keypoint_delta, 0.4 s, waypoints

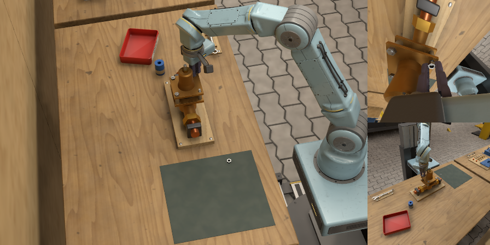R -29 1321 1313, 0 100 -3, 73 2 68, 12. Base. Camera 1480, -4 77 64, 100 5 0

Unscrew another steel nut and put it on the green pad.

R512497500510500498462500499 B500500500
